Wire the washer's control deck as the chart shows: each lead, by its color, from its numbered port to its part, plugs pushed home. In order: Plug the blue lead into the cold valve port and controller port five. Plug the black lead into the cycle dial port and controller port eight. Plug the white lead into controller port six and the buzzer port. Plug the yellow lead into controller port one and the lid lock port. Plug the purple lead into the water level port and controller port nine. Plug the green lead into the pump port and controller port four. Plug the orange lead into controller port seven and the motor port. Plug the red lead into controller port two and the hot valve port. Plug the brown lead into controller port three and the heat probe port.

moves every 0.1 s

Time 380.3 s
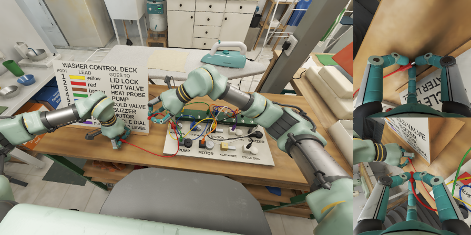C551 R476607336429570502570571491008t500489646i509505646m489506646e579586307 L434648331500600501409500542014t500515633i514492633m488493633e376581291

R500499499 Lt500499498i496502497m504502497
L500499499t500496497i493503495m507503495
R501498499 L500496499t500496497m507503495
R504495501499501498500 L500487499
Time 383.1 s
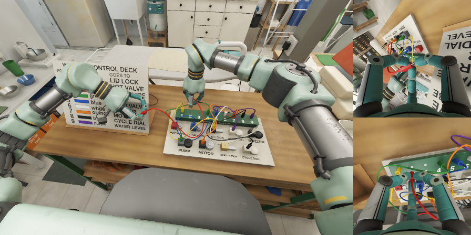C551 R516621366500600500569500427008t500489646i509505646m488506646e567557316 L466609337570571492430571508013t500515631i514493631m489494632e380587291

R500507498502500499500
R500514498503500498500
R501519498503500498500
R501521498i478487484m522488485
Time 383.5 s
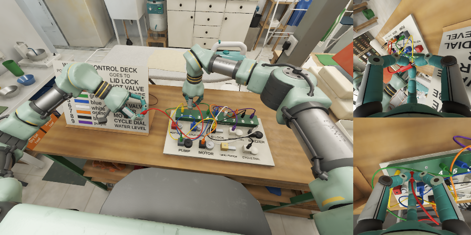C551 R516626366502600503569501427008t500489646i509505646m488506646e567559316 L466609337570571492430571508013t500515631i514493631m489494632e380587291

R501519498502500499500e496518499
R501517499
R501514499
R501514499t500520488i475486481m524486483
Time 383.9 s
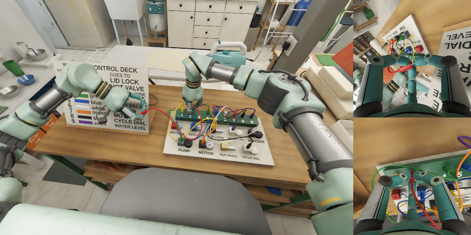C551 R516630366503600505569502427007t500489646i509505646m489507645e567563316 L466609337570571492430571509013t500515631i514493631m489494632e380587292

R501513499t500523486i472484478m527484480
Rt500525484i470483475m529483477
hold
hold
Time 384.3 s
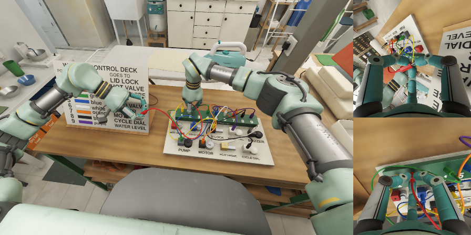C551 R516631367503600505569502427007t500489646i509505646m489507645e566564316 L466609337570571492430571508013t500515631i514493631m489494632e380587292

hold
R501506498t500516489i478488483m521487485
R501504498t500502497i495497495m505496496
R501503498t500491501i507504501m494503502
R501501499t500489502i509506502m492504503
Rt500489502i509506502m491505503
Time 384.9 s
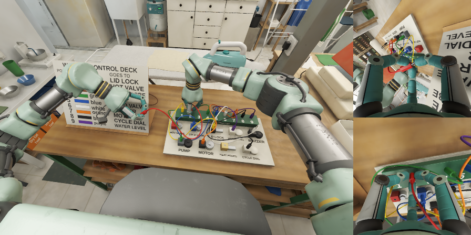C551 R516632366503600504569501427019t500482646i514508646m485509646e566565315 L466609337570571492430571508013t500515631i514493631m489494632e380587291

R501495498t500496501m495503501
R501493497i502501500m499501500
R502487498
R501479499t500498499i502502500m498501499
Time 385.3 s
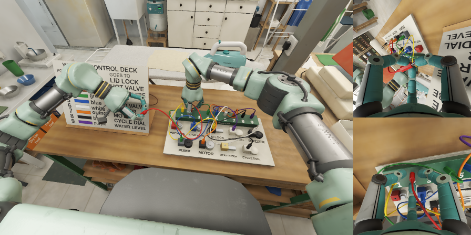C551 R516631366503600504569501427029t500478647i519511647m481511647e567564315 L466609337570571492430571508013t500515631i514493631m489494632e380587291

R501466499
R499455497500499502500t500498500i502501500
R493447490500495506500
R484446481501489512500
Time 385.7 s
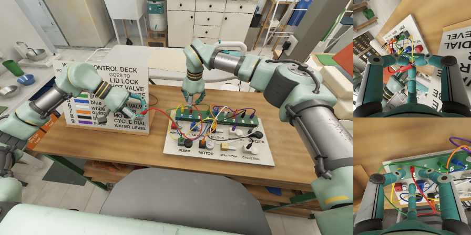C551 R516618365501600505570503428033t500475647i521512647m479512646e569556315 L466609337570571492430571508013t500515631i514493631m489494632e380587291

R471451469503481520500
R461458460506475527500
R454464453509471532500e532530490
R451467450512470534500
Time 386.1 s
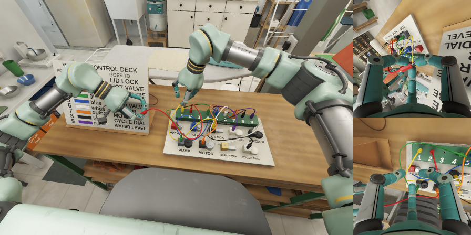C551 R503603354473596507582527449033t500475647i522512647m479512646e579556313 L466609337570571492430571508013t500515631i514493631m489494632e380587291

R451469451515471534500
R454471453517473533500
R463476462515479527500 Lt500499500i492502495m508502495
R474482472512486520500
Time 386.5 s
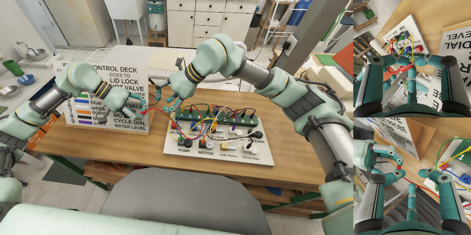C551 R486593339438578509576563483033t500475647i522512647m479512646e585570309 L466609337570571492430571508013t500515632i513493631m489494632e380587291

R485489484507492512500
Lt500498499
hold
R501499498
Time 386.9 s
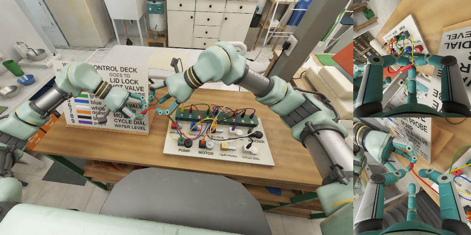C551 R482590335430570509570571492033t500475647i522512647m479512646e585574308 L466609337570571492430571508013t500515632i513493631m489494632e380587291

hold
hold
hold
R494498500499500499500
R486497501499499498500
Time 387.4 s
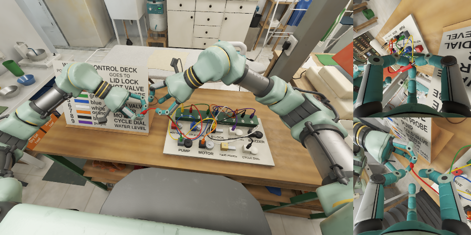C551 R481590335430571508570571492033t500475647i522512647m479512646e585574308 L466609337570571492430571508013t500515632i513493631m489494632e379587291

R475497503498499497500
R469501503498498497500
R471508503498499497500
R479515501
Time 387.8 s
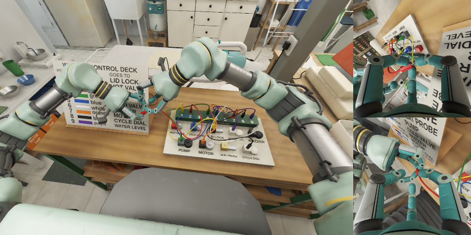C551 R472592336432574505573568491033t500475647i522512647m479512646e576572312 L466609337570571492430571508013t500515632i513493631m489494632e380587291

R493521499500500499500
R503522498t500503500i497499500m502499500
R506521498t500505498i495497498m505497498
R503518498t500504500i498499500m502499501
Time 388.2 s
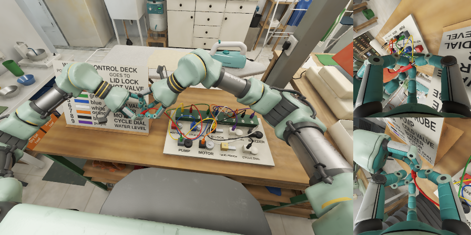C551 R471599336433574505573567491027t500479646i518511646m481511645e574576311 L466609337570571492430571508013t500515632i513493631m489494632e380587291

R498513498t500504500i497498500m503498501
R495509499t500503501 Li493502496m507501496
R495505499t500505500i497498500m504498500
Rt500505500i496498500m505497500
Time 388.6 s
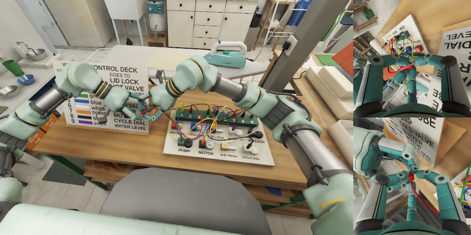C551 R470603336433574505573567491019t500484647i516509646m484509647e574578311 L466609337570571492430571508013t500515632i513493631m489494632e380587291

Rt500505500m505497500
Rt500505500i496498500m505497500
Rt500499500i496498501m505497500
Ri496498500m501499499
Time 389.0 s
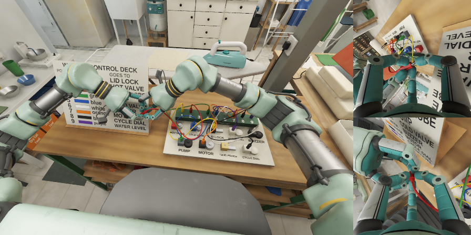C551 R470603336433574505573567491012t500485647i512507647m488507648e573578311 L466609337570571492430571508013t500515632i513493631m489494632e380587291

R500499499i496497500
Ri495497499
Rt500511495i489493493m514492493
Rt500520489i479487484m525486483
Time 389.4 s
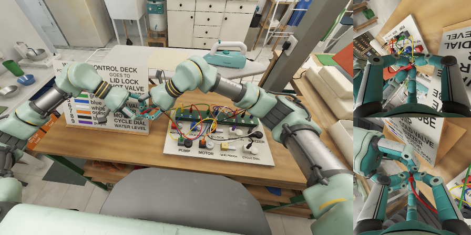C551 R470603336433574505573567491009t500486646i509506646m489506646e573578311 L466609337570571492430571508013t500515632i514493631m489494631e380587291

Rt500527483i471482474m533482473
Rt500521488i477486482m525485481
Rt500518490i480487485m522486484
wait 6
Lt500499499i496501498m504501498
Lt500501500i499500500m501500500
Lt500502500i501499500m499499500
Lt500503500i502499500m498498500
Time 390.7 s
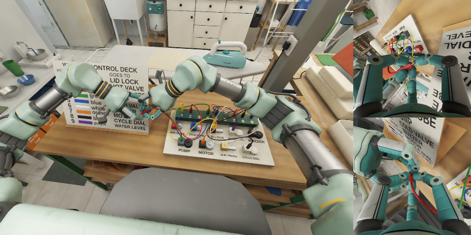C551 R470603336433574505573567491007t500487646i508506646m490506646e573578311 L466609337570571492430571508016t500517632i515492632m487493632e380587291

Lt500504500i503498500m497498500
Lt500507500i507496500m492495500
Lm491494500
Li504497501m494496501
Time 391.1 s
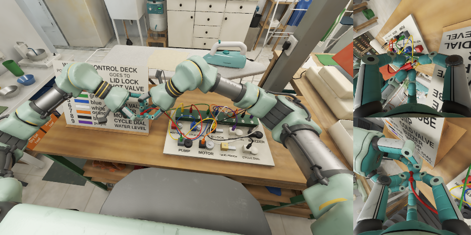C551 R470603336433574505573567491007t500487646i508506646m490506646e573578311 L466609337570571492430571508031t500524632i521489632m479488632e380587291

Lt500502501
Lt500501501
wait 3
R501498499
Rm521485485 L499498499
L496498499
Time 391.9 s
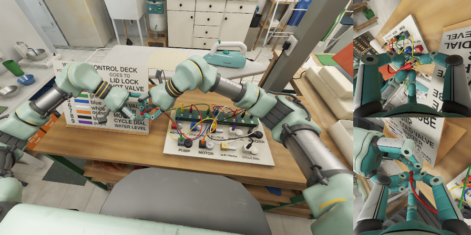C551 R470603336433574505573567491007t500487646i508505646m490506646e573578311 L466609337570571492430571508034t500525633i522488633m478488633e380587291

L489497500
R502499499500500499500 L480496501
R507500501500500495500 L468493503
R515501505499500487500 L457490504500500501500
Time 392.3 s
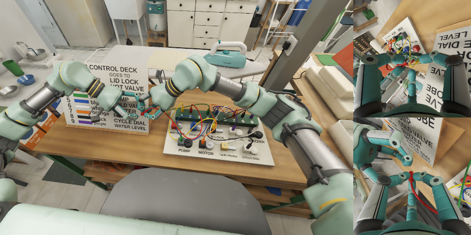C551 R471603337435576505575565491007t500487646i508505646m490506646e573578311 L458608338570571492430571508034t500525633i522488633m478488633e377585289

R527502511498500477500 L450486505501500506500
R538502516497500467500 L448482505502500513500
R546505519497501461500 L452481504503500522500
R549507520497501459500 L460481503503500530500
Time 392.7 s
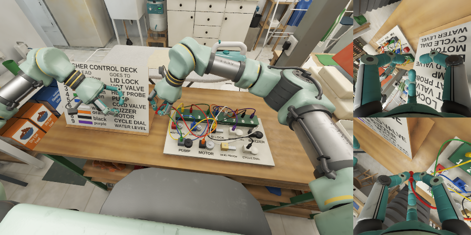C551 R484606342467594502594534489007t500487646i508506646m490506646e570561315 L441603340558581494419558510034t500525633i521488633m478488633e371575285

R544513518497501463500t499520489i479486483m523485483 L470484502503500531500
R535519514498501471500t499522487i476484480m526483480 L480487502503500527500
R523526508499500481500t499524485i474483477m528482477 L488492501502500518500
R512529504500500490500t499523486i475484479m527482479e486512502 L494495500501500510500
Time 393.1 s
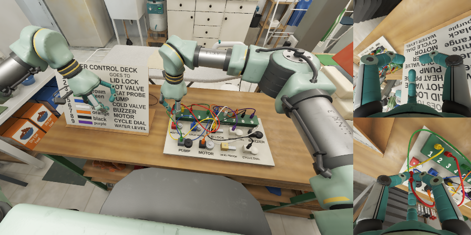C551 R496613347498600500599502488007t500487646i508505646m490506646e561549316 L433600341533594496406533511034t500525633i521488633m478488633e372565290

R505528500t499518490i481487485m521486485e492518501
R502522499t499519490e495519500 Le502500503
R501514498t499519490 L501499498
Rt499519489
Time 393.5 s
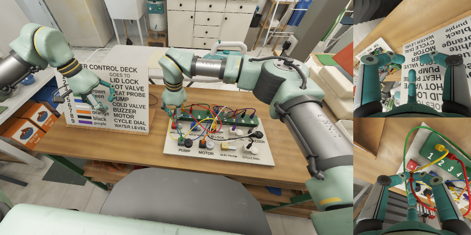C551 R496620347500600500599500488007t500486646i508505646m490506646e560554317 L432600341531595496406531511034t500525633i521488633m478488633e372565291

hold
Rt500518490i479488485m523487484
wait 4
R501502499
R501507499
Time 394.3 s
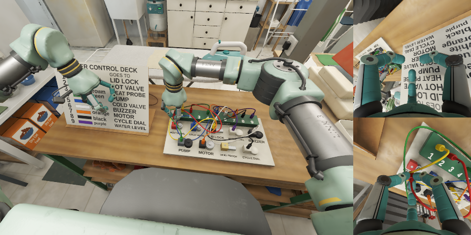C551 R496621347500600500599500488007t500486646i508505646m490506646e560555317 L432600341531595496406531511034t500525633i521488633m478488633e372565291

R502514499
R502519499501500500500
R502520499
R501519499
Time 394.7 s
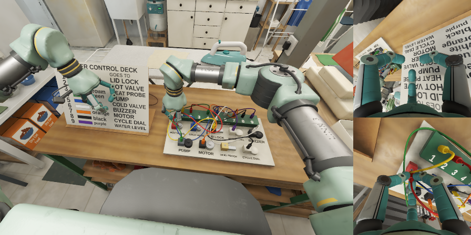C551 R497627347500600500599500488007t500486646i508505646m490506646e560558316 L432600341531595496406531511034t500525633i521488633m478488633e372565291

R501517498
R500514498
R501513498t500520489i478487483m524486482
R501512499t500522487i475485480m527484479
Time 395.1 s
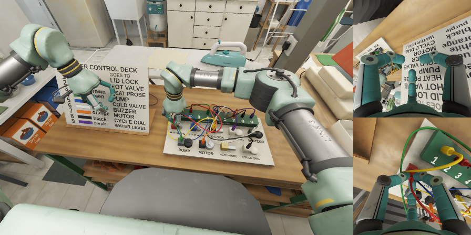C551 R496630348500600501599500488007t500487646i508505646m490506646e559561317 L432600341531595496406531511034t500525633i521488633m478488633e372565291

R501511499t500524485i473484477m529483476
Rt500525484i472483475m530482475
Ri472483476
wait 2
R501506499t500522487i475484479m527483478 L509497494501500503500
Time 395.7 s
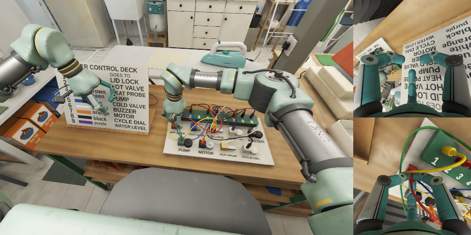C551 R496631348500600501599500488007t500487646i508506645m491506646e559562317 L432600341531595496406531511034t500525633i521488633m478488633e372565291

R501505499t500510494i488492491m514491490 L519494486501500506500
R501504499t500497499i504501499m497501499 L535490474502500511500
R501502499t500492501i510505501m491504501 L548486464502500515500
Rt500491502i511505502m490505502 L557483458502500518500
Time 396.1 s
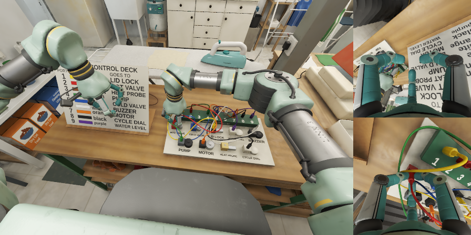C551 R497632348500600501599500488018t500482646i514508645m485508645e560562316 L444597332518598498402518511034t500525633i521488633m478488633e376564296

R501497499t500493502i509504502m491505502 L558483456502500518500
R501495498t500498501i503502501m497502501 L549485462502500515500
R501492498 L535489471501500511500
R500486498i499500500m501499500 L519493483500500506500
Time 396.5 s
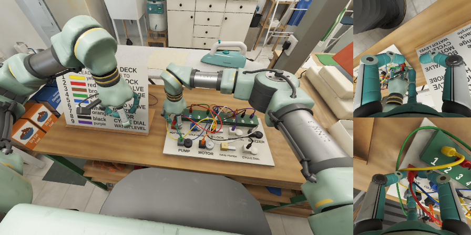C551 R496631347500600501599500488028t500478647i519511647m480511647e559561316 L458593321501600501401501511034t500525633i521488633m478488633e391558311

R499477498t500497500i502501500m498501500 L508497492
R499463499i503501500
R501451499
R507443499
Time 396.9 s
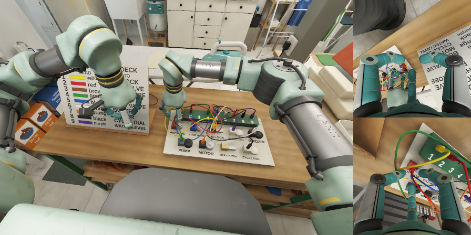C551 R496619347500600501599500488033t500475647i521512646m478512647e560555317 L459593320500600500401500511034t500525633i521488633m478488633e394557313

R516442499
R533453500e528472495
R550468501e542483492 Le500496499
R567486501
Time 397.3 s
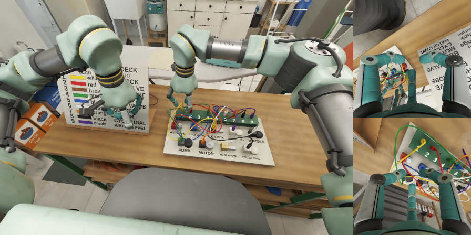C551 R508604348500600501599500488034t500475647i522512647m478512647e568544315 L459593320500600500401500512034t500525633i521488633m478488633e394557313

R577495502
R582500502
R584501502
R584499501
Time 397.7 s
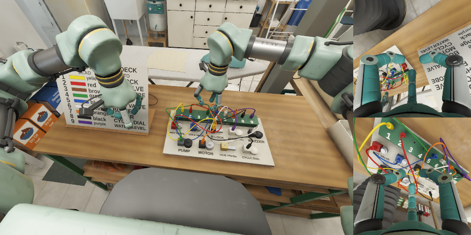C551 R534605349500600501599500488034t500475647i522512647m478512647e589542309 L459593320500600500401500512034t500525633i521488633m478488633e393556313

R583498501
R583497501
R583497502
R583496503
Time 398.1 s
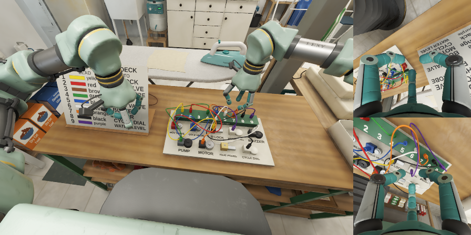C551 R562604350500600501599501488034t500475647i522512647m478512647e607541298 L459593320500600500401500512034t500525633i521488633m478488633e393556313

R583495502
R583495502
R583494501499500499500
R582493502
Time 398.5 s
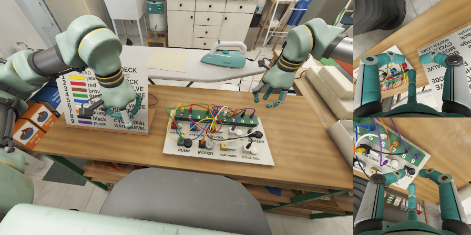C551 R590603351500600500599500488034t500475647i522512647m478512647e619540288 L459593320500600500401500512034t500525633i521488633m478488633e393556313

R581492502
R579492502
R574492502
R560494500
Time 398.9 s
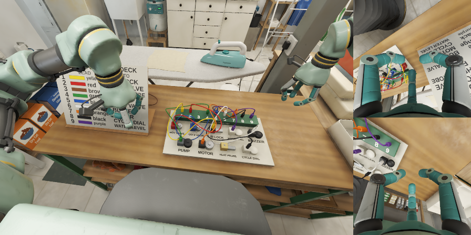C551 R616601352500600500599500488034t500475647i522512647m478512647e623539282 L459592320500600500401500512034t500525633i521488633m478488633e393556313

R543494500
R523496499
hold
R501498499
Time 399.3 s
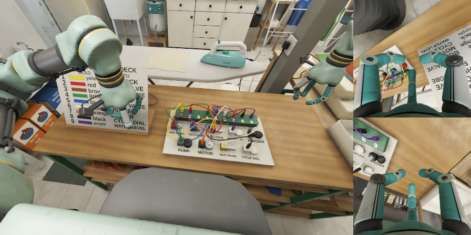C551 R625600353500600500599500488034t500475647i522512647m478512647e624539281 L459592320500600500401500512034t500525633i521488633m478488633e393556313

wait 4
R498499499
R497499499 L498499498
hold
hold
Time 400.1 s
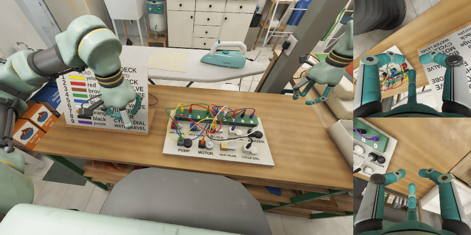C551 R625600353500600500599500488034t500475647i522512647m478512647e624539282 L459592320500600500401500512034t500525633i521488633m478488633e393556313

L499499499
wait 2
Rt500497501i502502501m498501501
Rt500483504i514508504m486508504
Rt500463504i532518504m468518504
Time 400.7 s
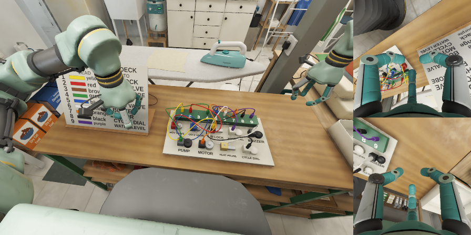C551 R625600353500600500599500488054t500464650i530517650m470517650e624539282 L459593320500600500401500512034t500525633i521488633m478488633e393556313

Rt500454500i542524500m458524500
Rt500462496i535520496m465520496
Rt500479495i520512495m480512495
Rt500491497
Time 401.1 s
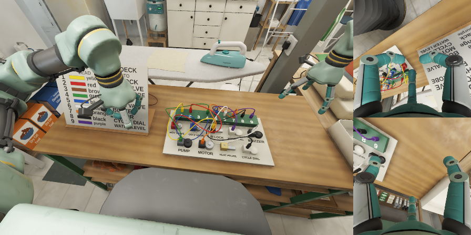C551 R625600353500600500599500488142t500420647i569540648m431540648e624539282 L459593320500600500401500512034t500525633i521488633m478488633e393556313

hold
hold
hold
Lt500508507i507496507m493496507
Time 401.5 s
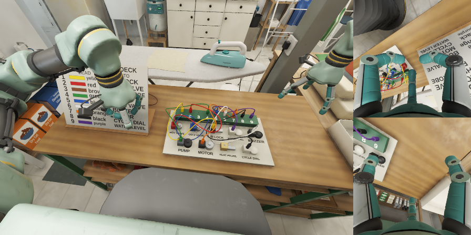C551 R625600353500600500599500488142t500418647i570541647m430541647e624539282 L459593320500600500401500512034t500526633i522487633m478487633e393556313

Lt500522513i523487515m477487515
Lt500543514i536479514m464479514
Lt500542507i540477506m461477506
Lt500529501
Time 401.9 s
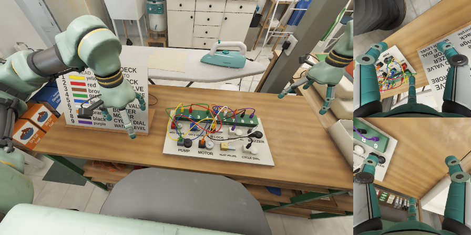C551 R625600353500600500599500488142t500418647i570541647m430541647e624539282 L459593320500600500401500512127t500571649i562464649m438464649e393556313

Lt500516498i514492498m486492498
Lt500508498
Li502499499m498499499
R498496499t500505500i496498500m504498500 Lt500494500i496502500m504502500
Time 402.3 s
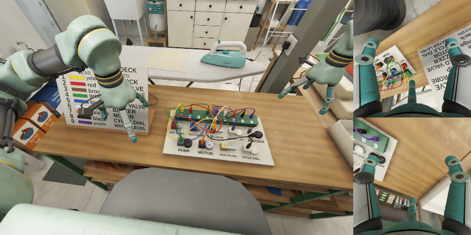C551 R625600353500600500599500488142t500418647i570541647m430541647e624539282 L459593320500600500401500512142t500582647i570459647m430459647e393556313

R494488499t500512500i490494500m510494500 L500498499t500486500i490506500m510506500
R488477500t500512500i490494500 L500496499i490506500m510506500
R479459501t500509499i491495499m508495499 L499495499t500492499i491505499m509505499
R472444502t500506499i491495499m508495499 L499494499t500495499i491505499m509505499
